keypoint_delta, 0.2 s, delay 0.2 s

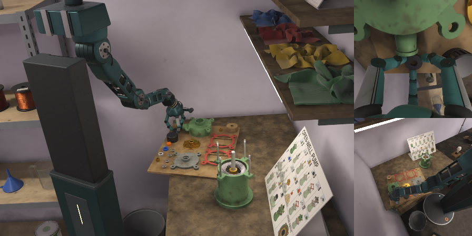R -86 1015 1769, 0 100 0, -72 0 -69, 36, tips 0 -25 152, 24 14 152, -23 13 152. Base. Camera 1041, -4 47 88, 100 8 0

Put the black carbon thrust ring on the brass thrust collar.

R501470496488500488510500511t500509496i489494496m510493496 B500500500
